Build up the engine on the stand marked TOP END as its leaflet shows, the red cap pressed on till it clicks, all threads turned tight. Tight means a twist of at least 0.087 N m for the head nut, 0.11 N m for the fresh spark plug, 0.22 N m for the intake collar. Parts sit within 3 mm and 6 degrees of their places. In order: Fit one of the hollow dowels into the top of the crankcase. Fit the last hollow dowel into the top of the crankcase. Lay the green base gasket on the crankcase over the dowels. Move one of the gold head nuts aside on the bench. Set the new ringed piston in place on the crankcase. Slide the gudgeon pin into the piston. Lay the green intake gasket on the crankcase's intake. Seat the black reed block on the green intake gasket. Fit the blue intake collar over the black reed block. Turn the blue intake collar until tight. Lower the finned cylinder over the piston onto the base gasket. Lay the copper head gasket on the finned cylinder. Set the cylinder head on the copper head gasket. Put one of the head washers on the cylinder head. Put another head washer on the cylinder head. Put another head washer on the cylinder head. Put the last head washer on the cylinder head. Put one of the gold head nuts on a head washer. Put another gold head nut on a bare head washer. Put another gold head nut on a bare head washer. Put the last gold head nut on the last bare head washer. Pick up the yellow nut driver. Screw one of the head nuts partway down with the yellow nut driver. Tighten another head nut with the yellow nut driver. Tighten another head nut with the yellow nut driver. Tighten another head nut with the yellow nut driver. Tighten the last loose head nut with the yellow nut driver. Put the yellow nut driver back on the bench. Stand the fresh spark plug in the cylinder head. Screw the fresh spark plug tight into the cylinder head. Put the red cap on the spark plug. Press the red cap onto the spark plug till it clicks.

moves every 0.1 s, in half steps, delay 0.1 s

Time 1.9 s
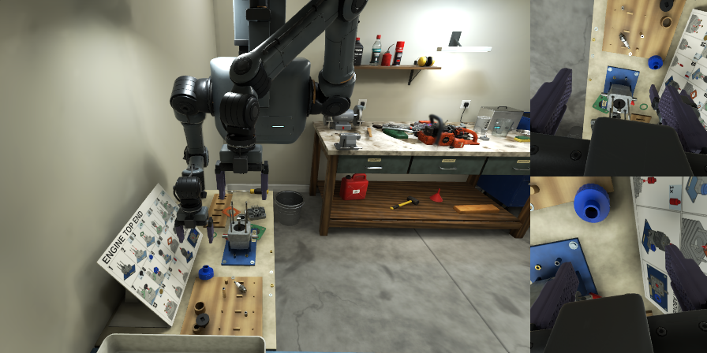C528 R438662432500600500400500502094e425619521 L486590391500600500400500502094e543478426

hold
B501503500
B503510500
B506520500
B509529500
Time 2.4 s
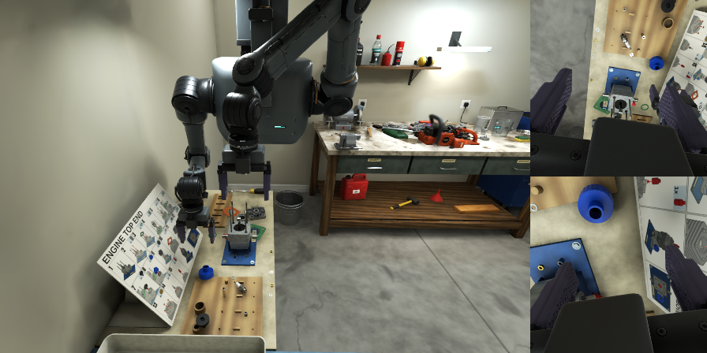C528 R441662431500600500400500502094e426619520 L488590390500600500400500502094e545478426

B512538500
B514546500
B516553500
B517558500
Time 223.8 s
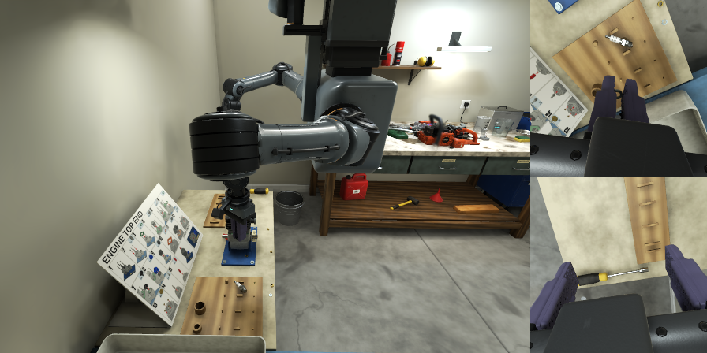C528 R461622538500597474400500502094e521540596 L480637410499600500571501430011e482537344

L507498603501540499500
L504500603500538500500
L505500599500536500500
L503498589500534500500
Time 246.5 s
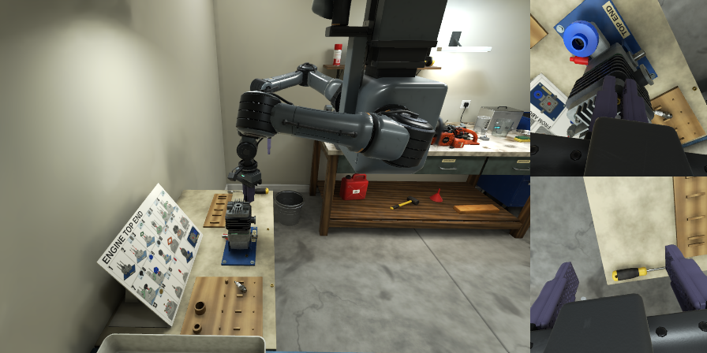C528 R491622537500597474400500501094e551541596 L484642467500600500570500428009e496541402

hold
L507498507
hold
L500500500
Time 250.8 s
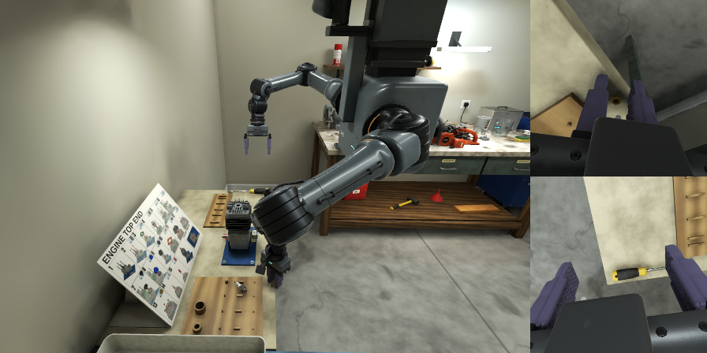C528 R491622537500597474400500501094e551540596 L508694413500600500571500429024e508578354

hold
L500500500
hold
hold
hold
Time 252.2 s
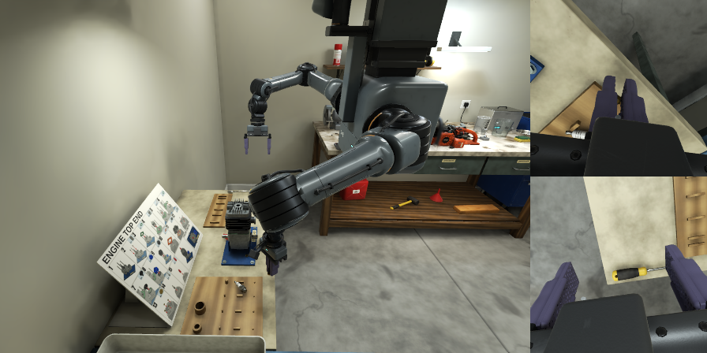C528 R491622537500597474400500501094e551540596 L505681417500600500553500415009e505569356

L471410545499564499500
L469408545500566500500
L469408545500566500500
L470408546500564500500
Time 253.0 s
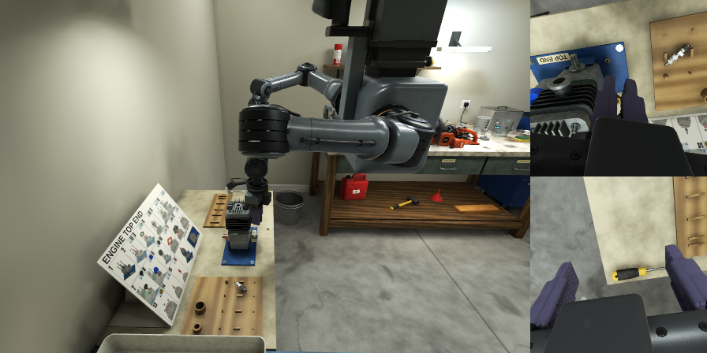C528 R491622537500597474400500501094e551541596 L492642436500600500459500409009e499539371

L467482549500544500500
L475496537500530500500
L482498524501518501500
L492500512
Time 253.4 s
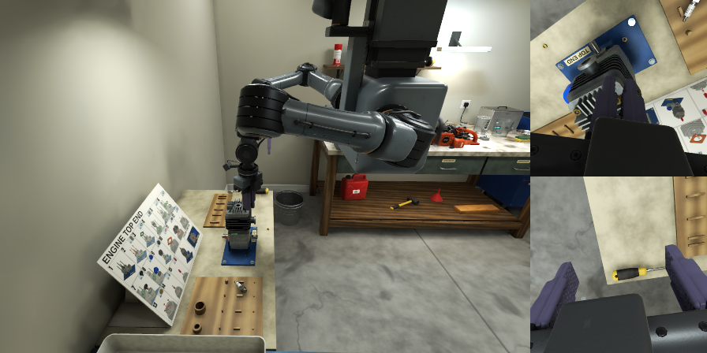C528 R491622537500597474400500501094e551541596 L485636446500600499431500428009e498534382

L497500503500502500500
hold
hold
L500512500
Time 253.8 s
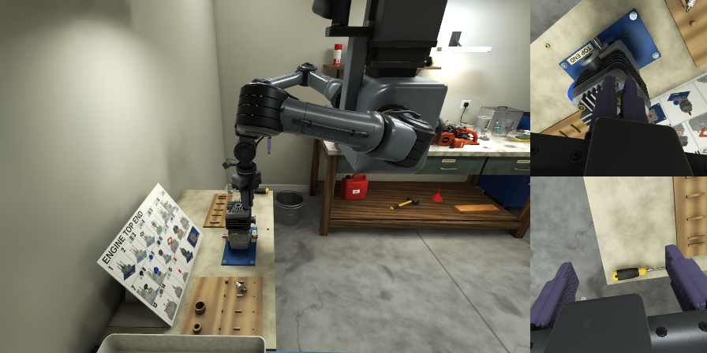C528 R491622537500597474400500501094e551541596 L484636448500600500428500430009e497534383

L500524500
L500524500
L500516500
L500508500
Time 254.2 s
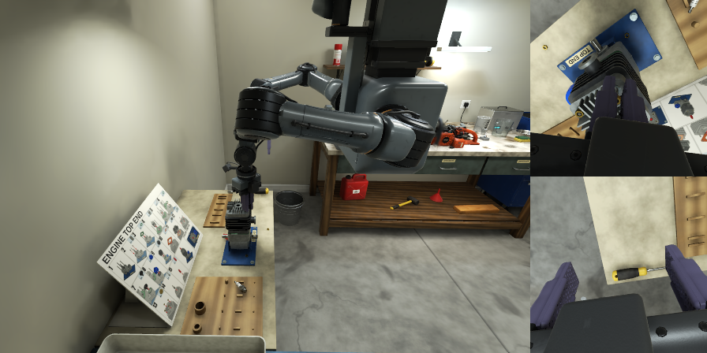C528 R491622537500597474400500501094e551541596 L484639448500600500428500430009e497536384

hold
hold
L500504500
L500508500
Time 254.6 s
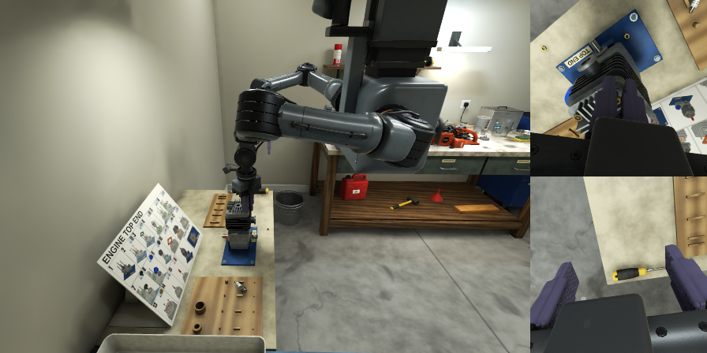C528 R491622537500597474400500501094e551541596 L484640448500600500428500430009e497537384

L500512500
L500510500
L500506500
hold
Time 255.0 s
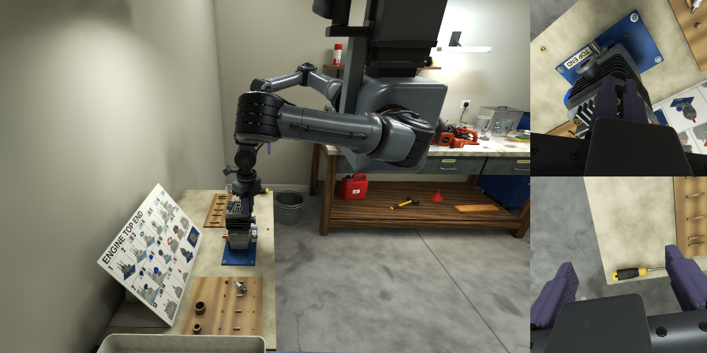C528 R491622537500597474400500501094e551541596 L484642448500600500428500430009e496538384

hold
L500502500
L500500500500500500504
hold
L501500499
L503500497
L504500496
L506500494
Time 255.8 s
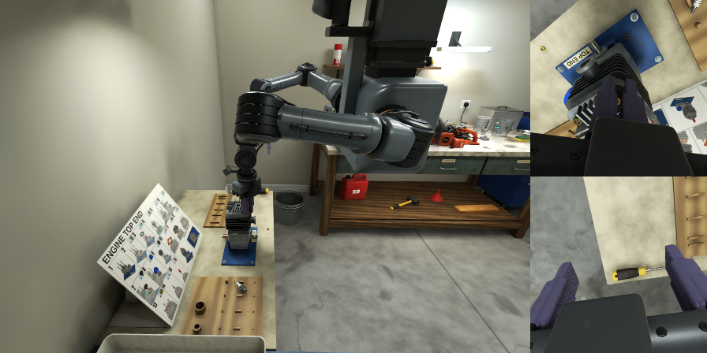C528 R491622537500597474400500501094e551541596 L484642448499600500428500430009e496538384

L507500493
hold
hold
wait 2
R503510491501504499460 L500486500
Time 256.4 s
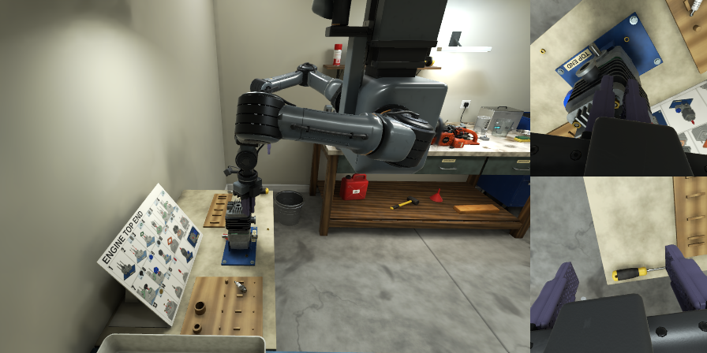C528 R491622537500597474400500501094e551541596 L485642447500600500428500430013e496538383

R504524482503508497460 L500474497501498499517
R505542466506514497460 L501472482503484500500
R507556455506520497460 L502476463503466500500
R510572443507524496460 L503478442504446498500
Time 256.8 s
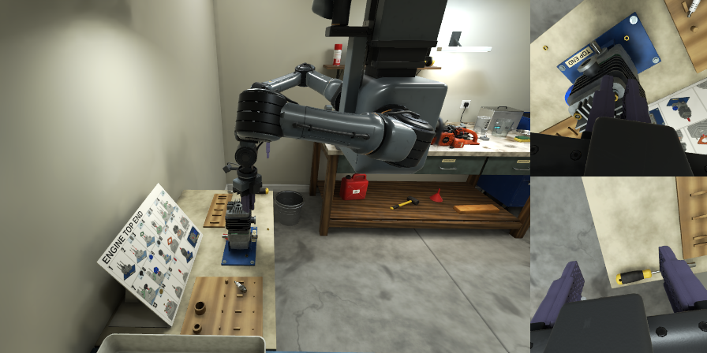C528 R492627533500597477400502508074e548541594 L485638446500600501432501427016e497536380

R510580438508528494464 L504482426508430497500e527500405
R510584432508530494500 L505482414510418496500e538504390
R511584430510530496500 L506480409510412493500e550508387
R511584433510530496500e415530436 L506480406508410491500e560508388
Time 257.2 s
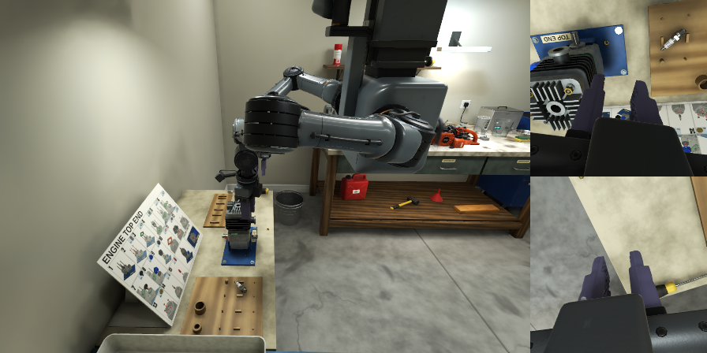C528 R494644520500598482404505528024e533544587 L486633430500600506476506403030e503536360

R511584433510530496500 L506480404510410490500e570512392
R511584433510530498500 L505480405508410488500e575514398
R513586432510530498500 L505480405508410486500e579518412
R511584433510530498500 L506480406510410484500e584516420
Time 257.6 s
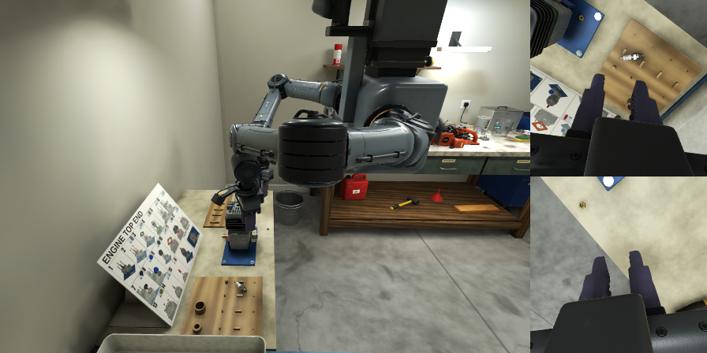C528 R497663505500600490413505549024e515553571 L487629409500599514544513411030e518539337

R510582435510530498500 L506480406510412484500e587518429
R510572440507526498500 L505482414508418483500e579516443
R507560452506522500500 L505484422507428484500e570516456
R503542467506516500500 L504486438505440486500e554512469
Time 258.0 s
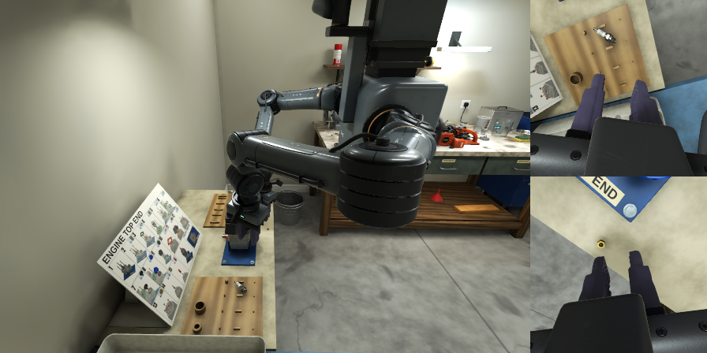C528 R499681490500600497426502567024e505567552 L488624389500598522590509458030e537543321

R504528479503510500500 L503490450504452487500
R500512492 L501492465503466491500
R501502499 L501494479503480494500
L501498490
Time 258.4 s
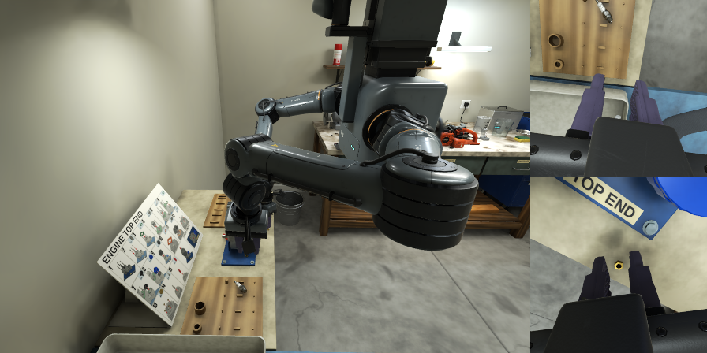C528 R500688485500600500432500574024e503573545 L489622378500597525600501495030e547545316

L500500497500498500500
hold
hold
R500510500
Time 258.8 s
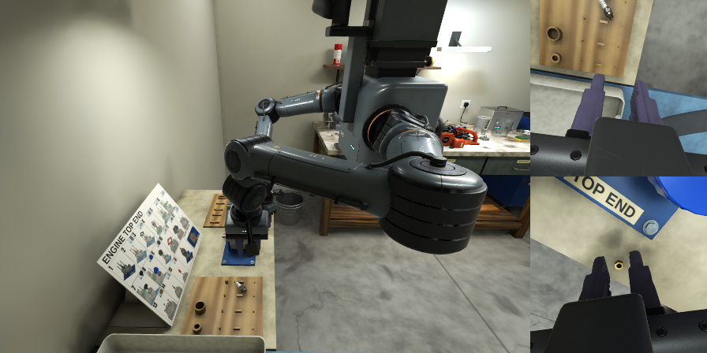C528 R500688485500600500432500573024e503573545 L489622376500597526600500499030e548545315

R503520500
R504524498
R501522499
R501518499
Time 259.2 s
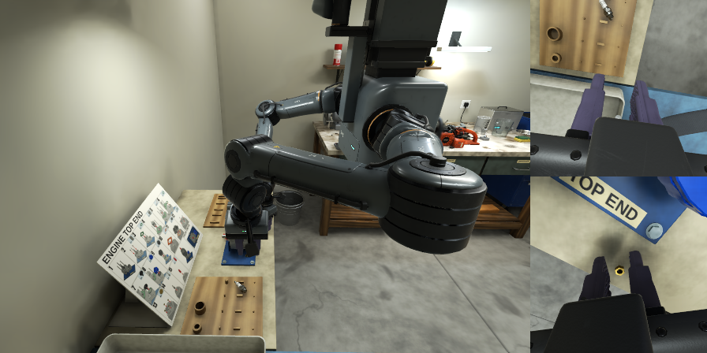C528 R500692485500600500432500573024e503576544 L489622376500597526600500499030e548545315

R500514500
R500508500
hold
hold
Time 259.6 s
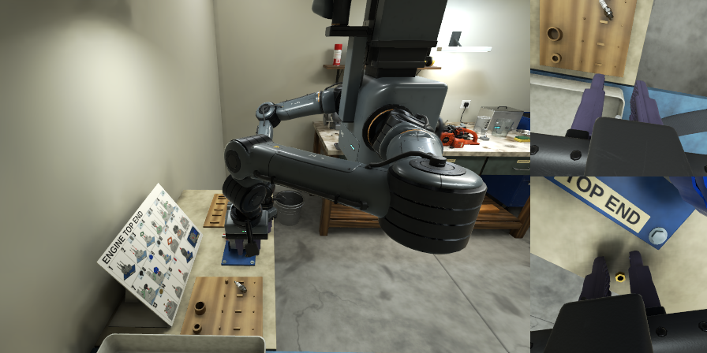C528 R500694485500600500432500573024e504578543 L489622376500597526600500498030e548545315

R500500500501502501484
hold
R500500500500500500500
hold
hold
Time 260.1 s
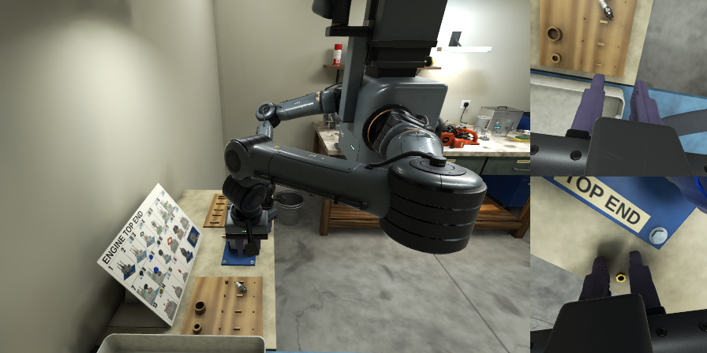C528 R500694485499600500433500574024e504578543 L489622376500597526600500498030e548545315

hold
hold
hold
R500486500500500500497
R499468499
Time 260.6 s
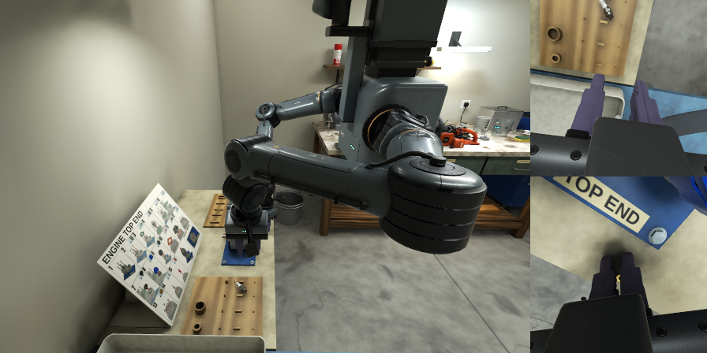C528 R500694485500600500432500574009e504578543 L489622376500597526600500498030e548545315

R494446494
R490428490e489450503
R487410488
R484398485
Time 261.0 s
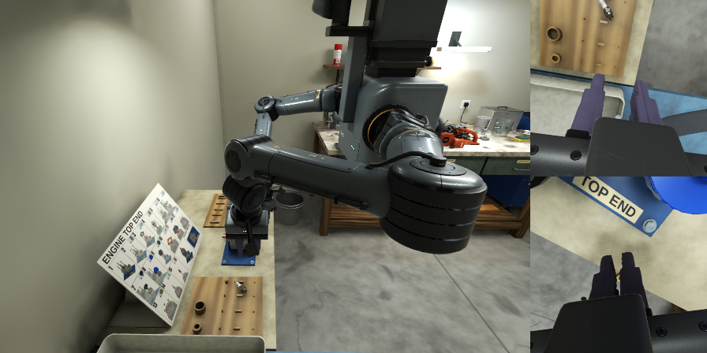C528 R499681484499600500432500574009e502571545 L489622376500597526600500498030e548545315

R485394483501498499500
R484392482e493430496
R484392482e496430499
R483394481e499430499
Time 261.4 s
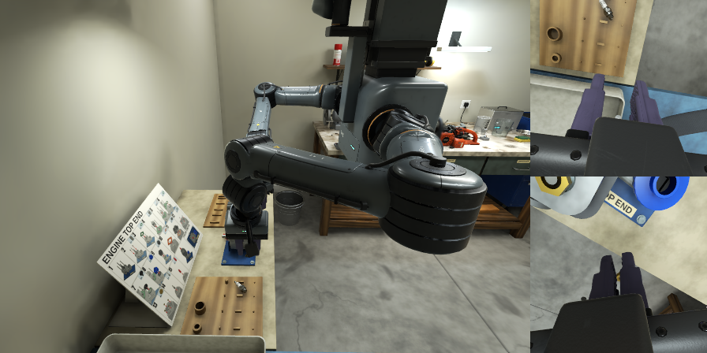C528 R495657480499600500432500573009e501557545 L489622376500597526600500499030e548546315

R474400472e498422479
R462408461e498420462
R446432446500498500500e493446446
R432458432e490460424
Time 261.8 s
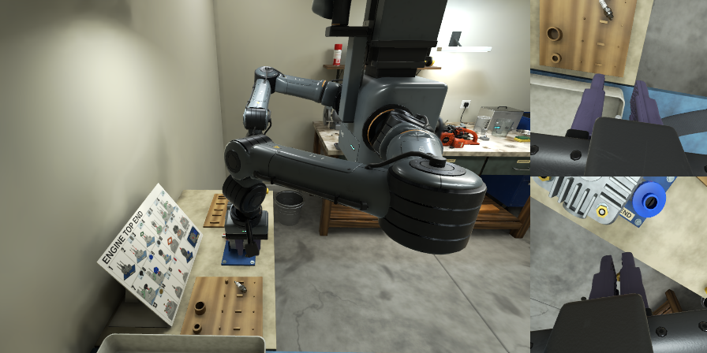C528 R489636473499600500432499573009e501540541 L489622376500597526600500499030e548546315

R426488424e488474406
R423506424e489494404
R430514431e492512412
R441514441
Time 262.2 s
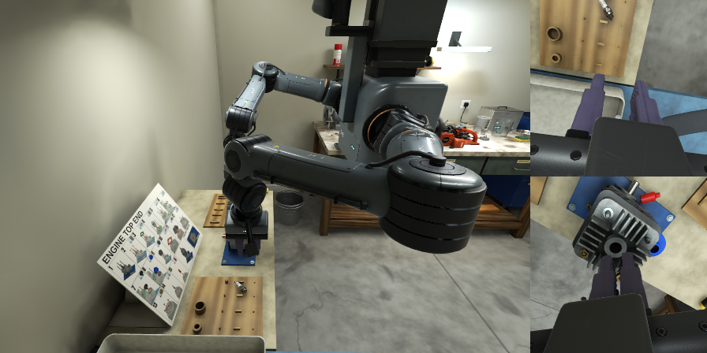C528 R473633457500600500431500572009e498535522 L489622376500597526600500498030e548545315

R458512457
R473506474
R487504488
R497502497500498500500
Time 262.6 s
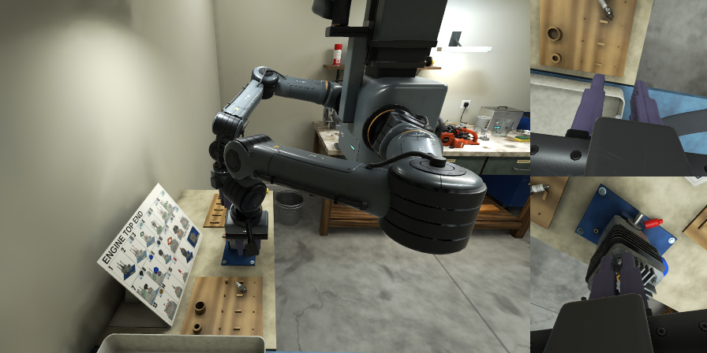C528 R464635448500600500431500573009e498538509 L489622376500597526600500498030e548546315

hold
hold
R500508500
R499516499
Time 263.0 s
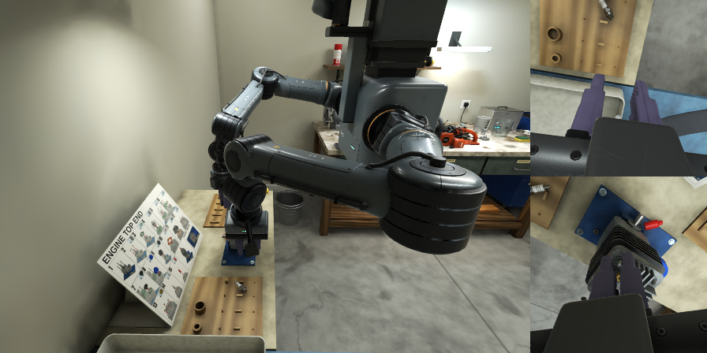C528 R464635448500600500430500572009e498538508 L489622376500597526600500498030e548546315

R501518499
R501516499
R499512499
R499510499
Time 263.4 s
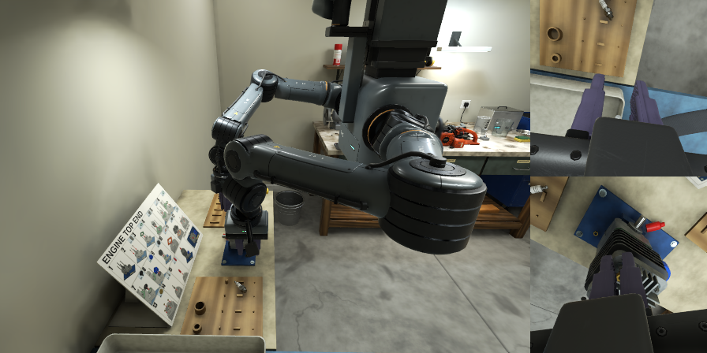C528 R465639448500600500430500572009e498541508 L489622376500597526600500498030e548546315

hold
hold
hold
R501500501
hold
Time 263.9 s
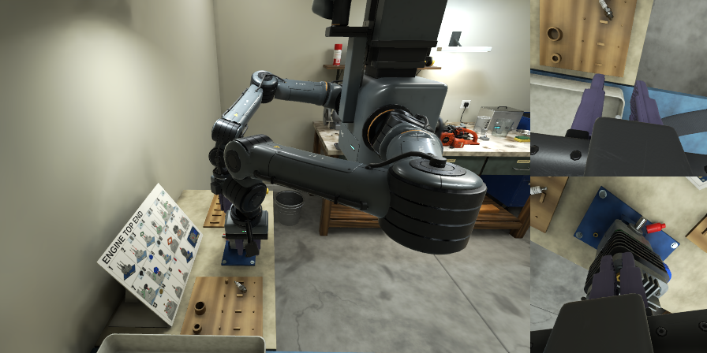C528 R464640448500600500430500572009e498542507 L489622376500597526600500498030e548546315

hold
hold
R500504500
R500508500
R501510501
